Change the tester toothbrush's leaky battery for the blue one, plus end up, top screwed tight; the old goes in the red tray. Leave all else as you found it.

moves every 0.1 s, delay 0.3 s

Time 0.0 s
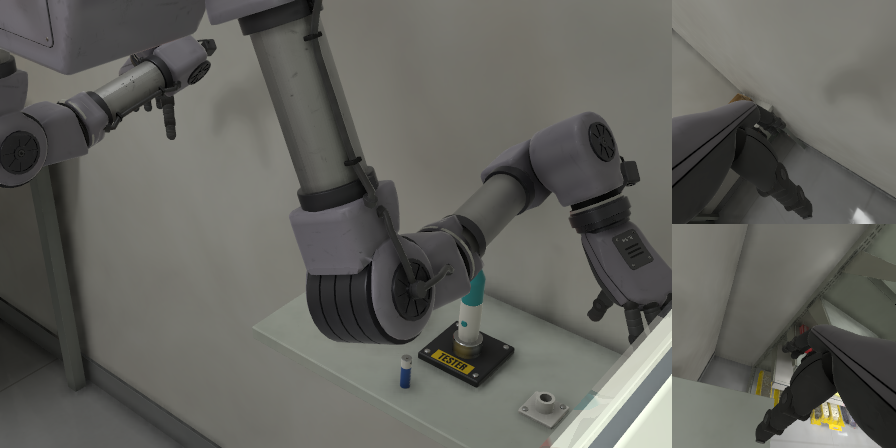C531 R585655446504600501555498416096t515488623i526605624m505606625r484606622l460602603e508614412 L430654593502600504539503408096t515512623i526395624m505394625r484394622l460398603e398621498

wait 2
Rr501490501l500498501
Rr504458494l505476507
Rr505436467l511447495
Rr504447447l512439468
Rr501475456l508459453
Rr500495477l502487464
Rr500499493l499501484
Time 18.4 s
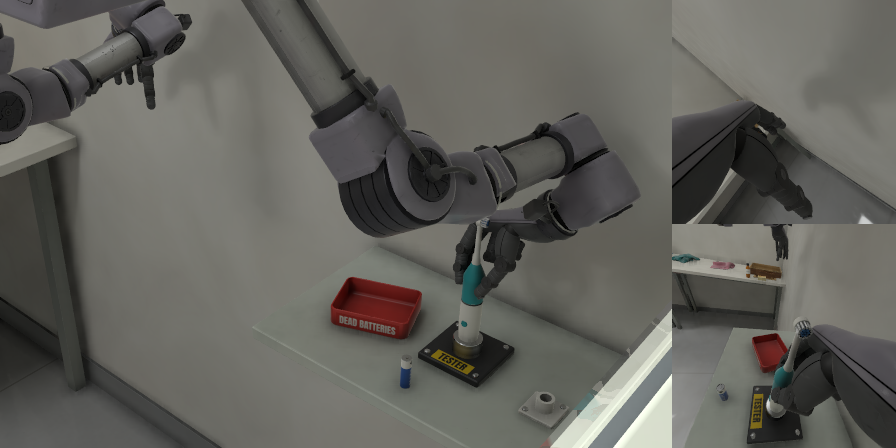C531 R548671497462590481454499589020t514529624i522563625m505566625r488543555l472541550e516606445 L417655623502600504539503408096t515512623i526395624m505394625r484394622l460398603e385621528

R503500501499502500500i500501500m500501500
R503500501499504500500
R503500500500507500500t499500500i500500499m500501500
R502500499500513500500t499499500i500501500m500502500
R502500499500522500500t499495500i500505500m500506500r500499502l500499501
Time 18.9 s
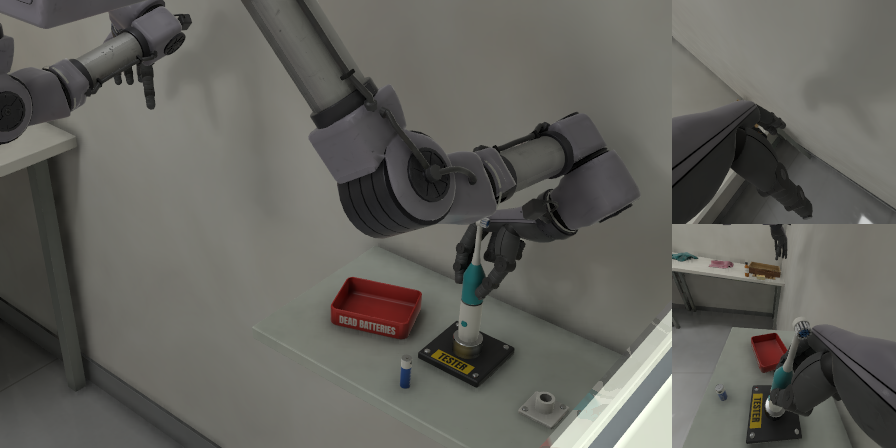C531 R548671498462591481455500589024t515527624i522564625m505567626r488543555l472541550e516606444 L417655623502600504539503408096t515512623i526395624m505394625r484394622l460398603e385621528

R502500497500538500500t500496500i501505500m500505500r500499505l500499504
R501500496500552500500t501497500i500505500m500502500r500497506l500499505
R499501495500555500500t501500500i500502500m500499500r500498507l500499504
R498501497500550500500r500499505l500499504
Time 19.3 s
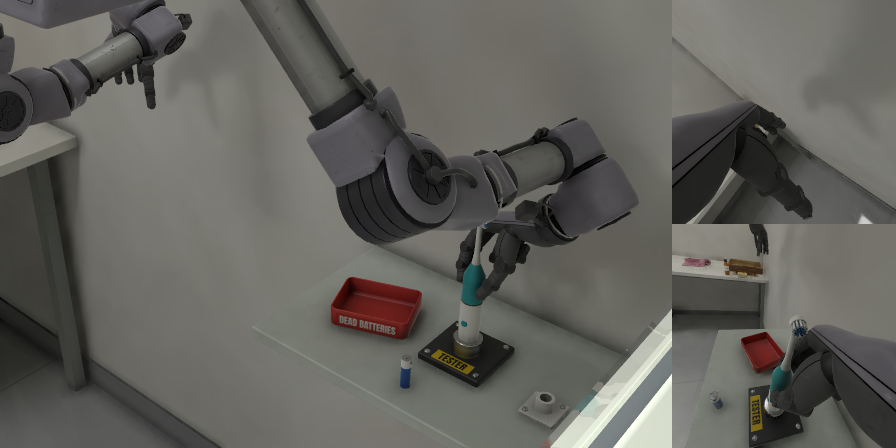C531 R549671498459591488472500596029t514525624i522567625m505570626r488543556l472540551e515604437 L417654623502600504539503408096t515512623i526395624m505394625r484394622l460398603e385621528

R498500498501547499500i500499500r500500504l500499504
R497499499502542499500l500499503
R496499499501540499500l500499502
R497500500501539500500r500500501
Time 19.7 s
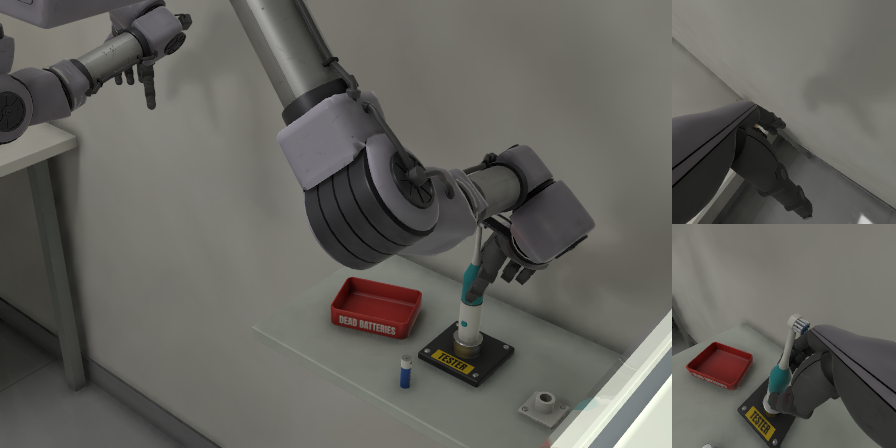C531 R549672497460591514536502593034t515522624i523572625m505572626r489540563l473539555e506594414 L417655622502600504539503408096t515512623i526395624m505394625r484394622l460398603e385621528

R497500500501540499500
R497500500500541499500
R497501500500544499500
R498501501500551499500
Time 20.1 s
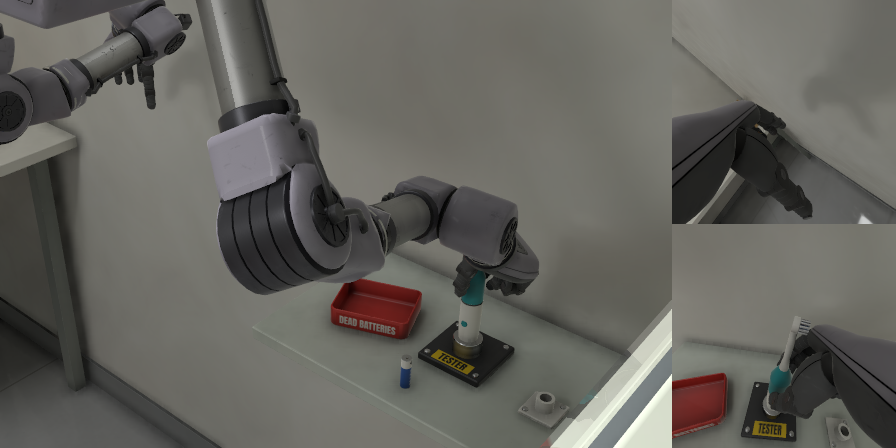C531 R549671497475591534582501558033t515523624i523571625m505571626r489540565l473538559e487599411 L417654623502600504539503408096t515512623i526395624m505394625r484394622l460398603e385621528

R497501502500557500500
R496500503500562500500
R497500503499562499500
R498500503499562499500
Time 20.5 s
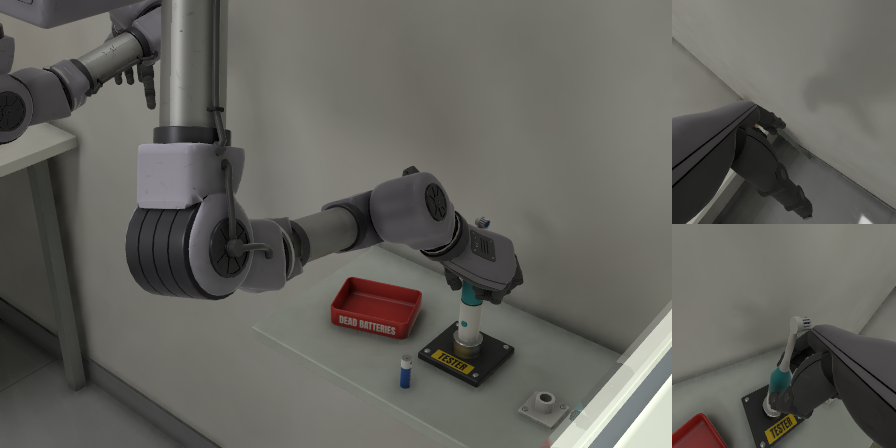C531 R549671497503591542600500491033t515523624i523571625m505571626r489540566l473538559e465610424 L417655622502600504539503408096t515512623i526395624m505394625r484394622l460398603e385621528

R498500504499562500500
R499499505499563500500
R500499505499557500500
R500499503499545500500
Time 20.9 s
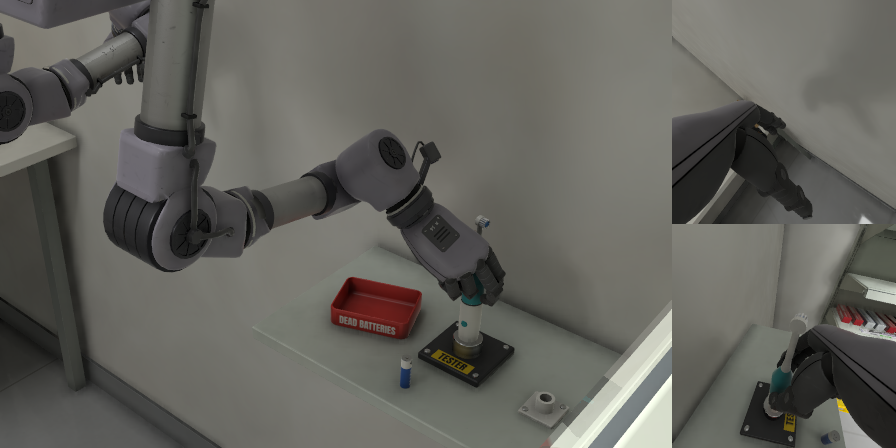C531 R549672497534591525557501418033t515523624i523571625m505571626r489540566l473538559e456619454 L417654623502600504539504408096t515512623i526395624m505394625r484394622l460398603e385621528

R500499501499530501500
R499499500499516501500
hold
hold
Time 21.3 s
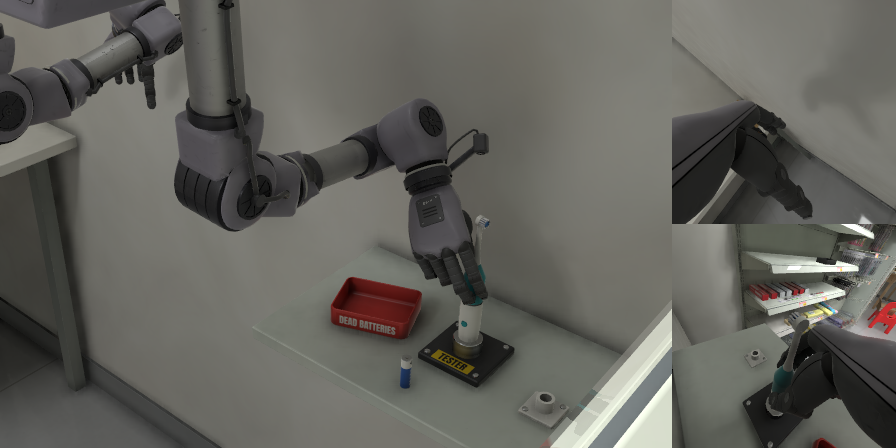C531 R549672498543590496488501401033t515523624i523571625m505571626r489540566l473538559e471621476 L417654623502600504539503408096t515512623i526395624m505394625r484394622l460398603e385621528

hold
Rt500502500i500498500m500497499
R500500500500499500500t500505500i500495500m500494499
Rt500508500m500494500
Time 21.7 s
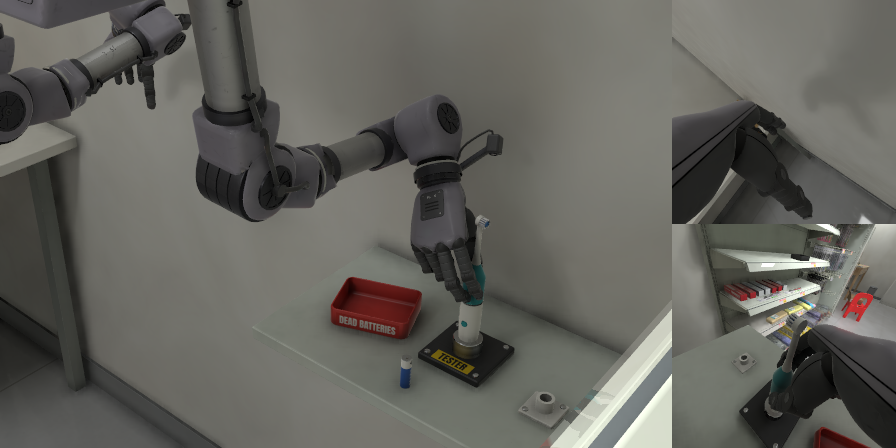C531 R549671498540591487468500405033t515523624i523571625m505571626r489540566l473538559e475621479 L417655623502600504539503408096t515512623i526395624m505394625r484394622l460398603e385621528

R500501500500498501500t500504500i500495500m500495500
Rt500498500i500495500m500501500
R500500500500498500500t500501500i500499500m500499500
R500500500500491500500t502517495i499493498m500492497r500500499l500500499
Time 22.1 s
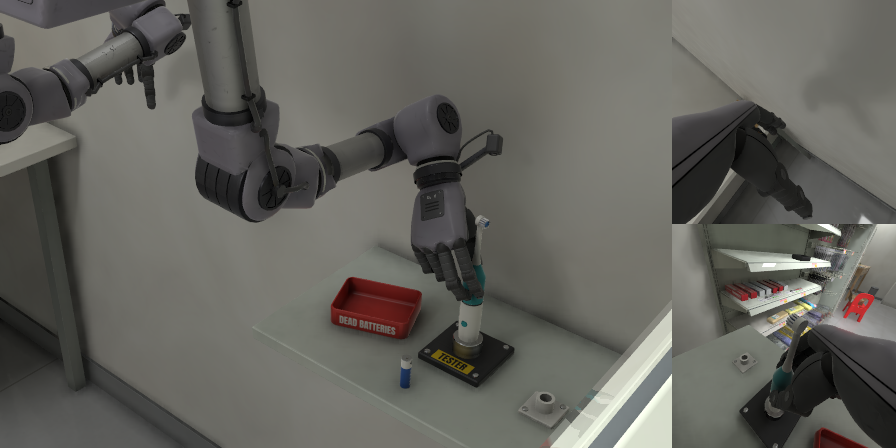C531 R549671498540591487469500405026t515526624i522567625m505567625r489540566l473538559e475621479 L417654623502600504539503408096t515512623i526395624m505394625r484394622l460398603e385621528

R499500499500482500500t503532489i499486495m500484494r500500497l500500497
R499501498500467500500t503531488m500484493
R499501496500453500500t503531488i499485495m500483493r500500497
R500500496501445500500t504534486i499484494m500481492r500500497l500500498
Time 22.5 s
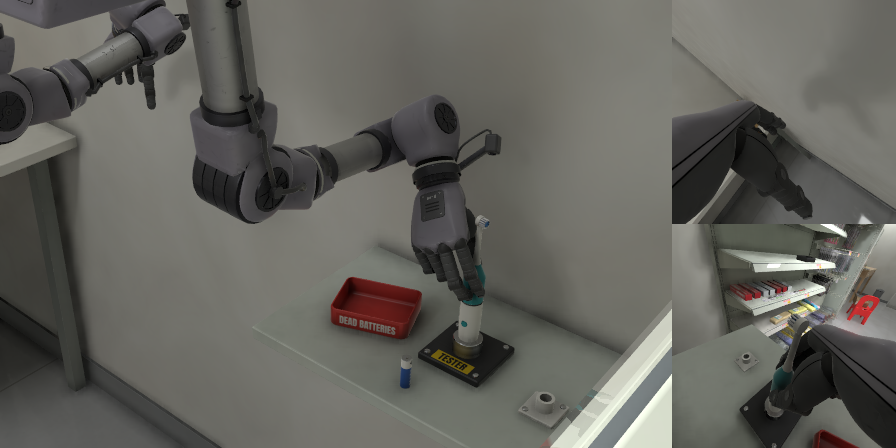C531 R549671498540591488473500404026t515525625i522565626m505567626r489540566l473538559e474621478 L417655623502600504539503408096t515512623i526395624m505394625r484394622l460398603e385621528

R501500495501444500500t504538482i499482493m500480491l500500498
R501500496500443499500t504540480i499481492m500479490r500500497l500500498
R502500496500443499500i499482493r500500497l500501498
R502500496501444500500l500501498
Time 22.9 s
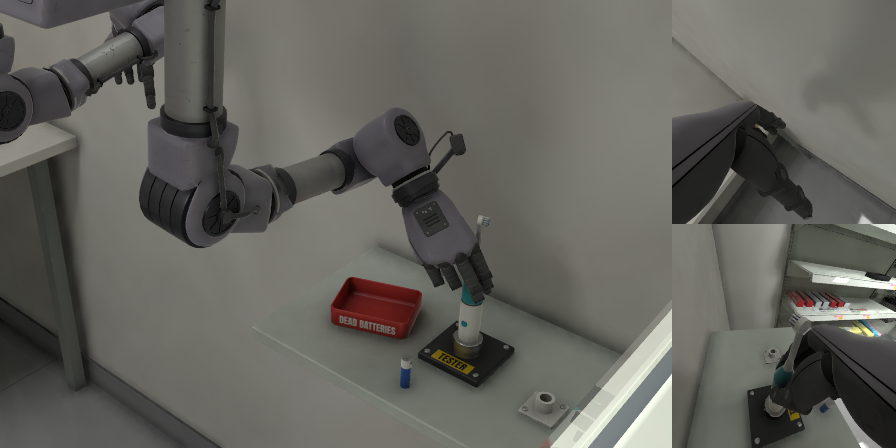C531 R549671498539591515534500406020t515529624i522563625m505566625r489540562l473538556e460621463 L417654623502600504539503408096t515512623i526395624m505394625r484394622l460398603e385621528

R503500496501445500500m500480491r500501497l500501498
R503500497501446500500t504539481l500501498
R503500497500449500500t504538482i499484493m500481491
R504500497500454500500t504537483i499484494m500481492r500501499l500501499
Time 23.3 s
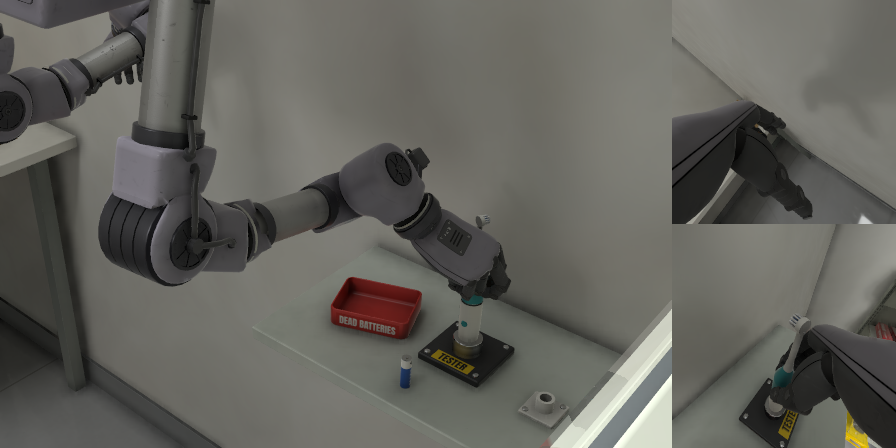C531 R549671498516591538591501460020t515529624i522562625m505565625r489540559l473538553e458615436 L417654623502600504539503408096t515512623i526395624m505394625r484394622l460398603e385621528

R504500498500458500500t503536484m500482492r500502499l500501499
R504500498500460500500
R504501499500461501500
R504501499500461501500
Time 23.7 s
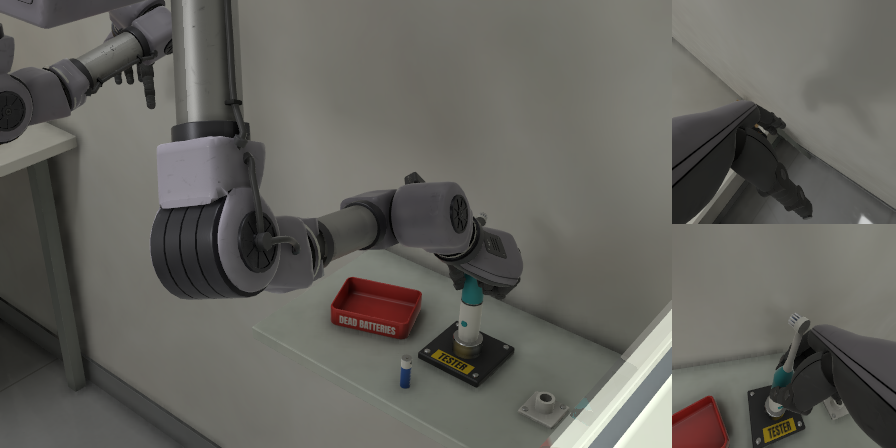C531 R548671498490591541597500523020t516529624i522563625m505565625r488541557l472539552e477604415 L417654623502600504539503408096t515512623i526395624m505394625r484394622l460398603e385621528

R504500499499460501500
R504501500499455500500
R504500501500448500500
R503500502501443501500
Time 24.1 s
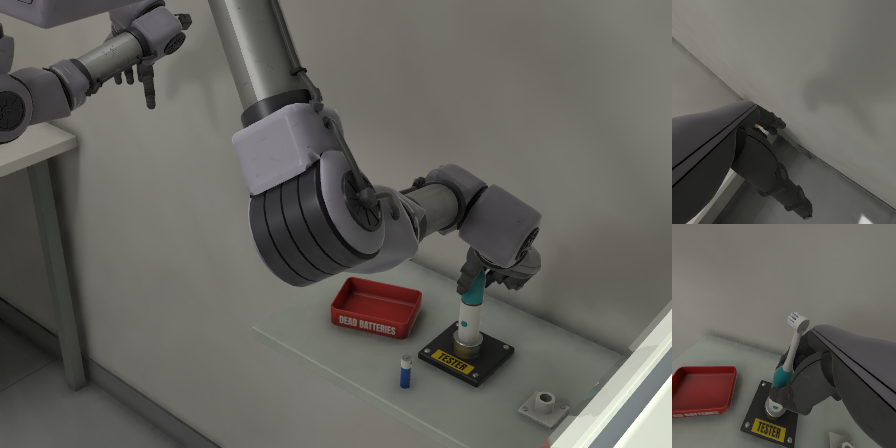C531 R548671498467591527564500577020t516529624i522563625m505565625r488543556l472540551e499595411 L417654623502600504539503408096t515512623i526395624m505394625r484394622l460398603e385621528

R503500502500444501500
R502499502500456501500
R502499502500471500500t501536483
R502499501499485500500
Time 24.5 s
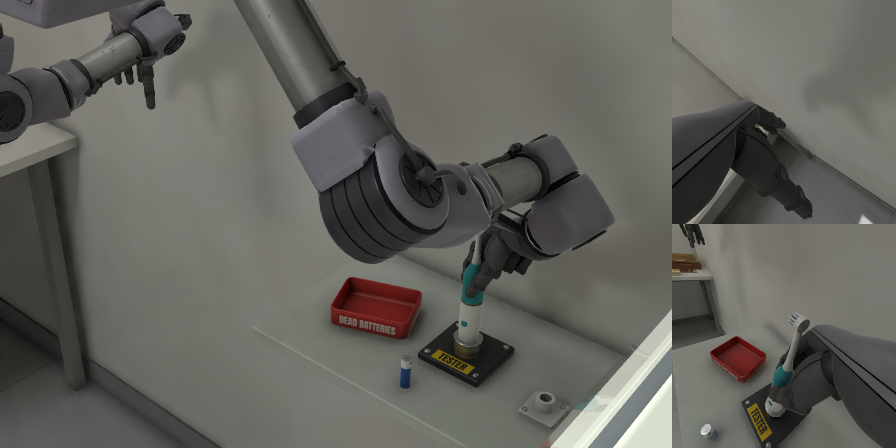C531 R548671498458591504510500600020t517529624i522563625m505565625r488543556l472540551e512600426 L417655623501600504539503408096t515512623i526395624m505394625r484394622l460398603e385621528

R503500501499494500500
hold
hold
R501500500500500500500
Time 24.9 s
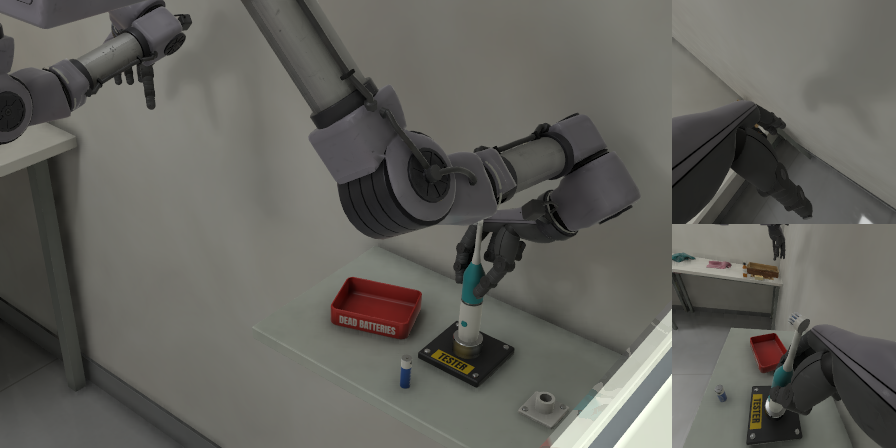C531 R548671497462591481455500589020t516529624i522563625m505566625r488543556l472540551e516606444 L417655623501600504539503408096t515512623i526395624m505394625r484394622l460398603e385621528

hold
hold
R501500501
R500500500
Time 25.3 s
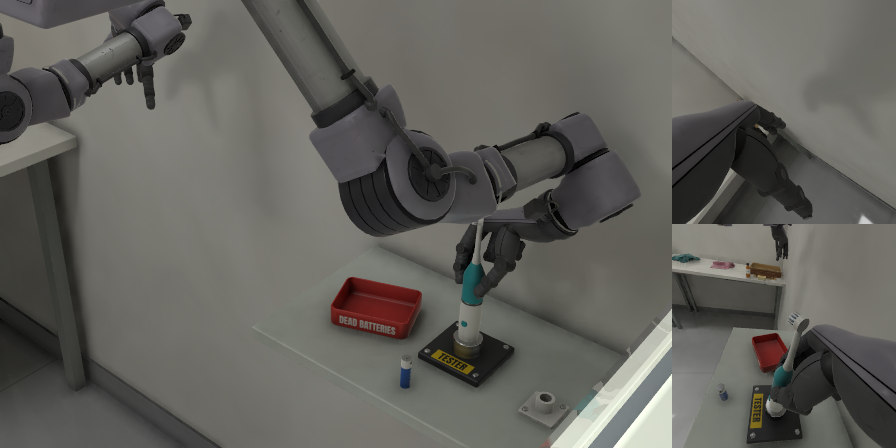C531 R548671497462590481454500589020t515529624i522563625m505566625r488543556l472540551e516606445 L417655623502600504539503408096t515512623i526395624m505394625r484394622l460398603e385621528

hold
hold
Rm500480491
hold
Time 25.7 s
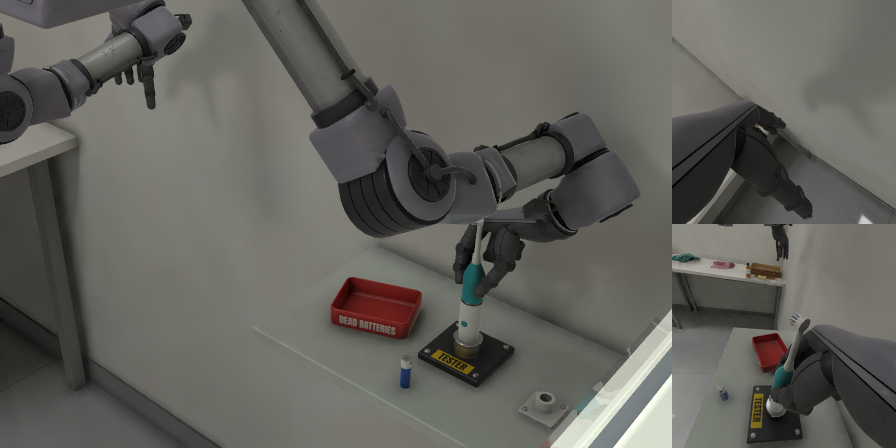C531 R548671497462591481454500589020t515530624i522563625m505566625r488543556l472540551e516606444 L417655623502600504539503408096t515512623i526395624m505394625r484394622l460398603e385621528

R500500500
hold
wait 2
R502500501t502523492i499490496m500487495
R503500502500501500500t500504499i500498499m500498499
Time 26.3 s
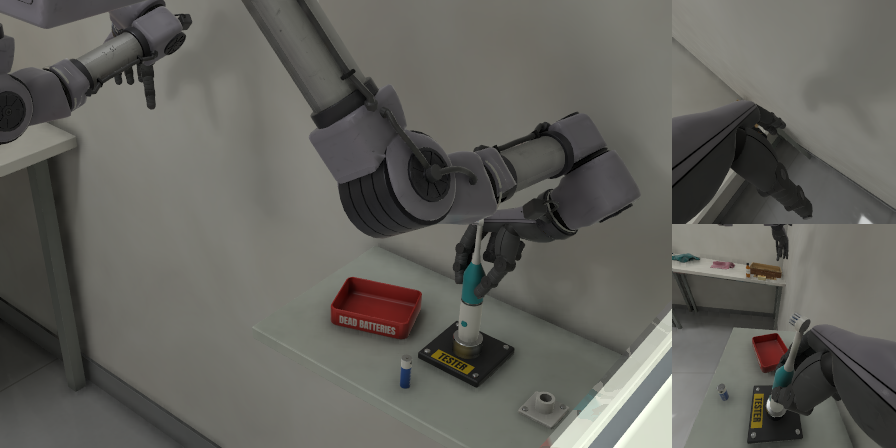C531 R548671497462591481454500589020t514530624i522563625m505567625r488543556l472540551e516606444 L417655623502600504539503408096t515512623i526395624m505394625r484394622l460398603e385621528

R503500502t500499500i500501500m500501500
R503500501500502500500
R502500501500504500500t499500500
R502500501500506500500t499500500i500500499m500501500
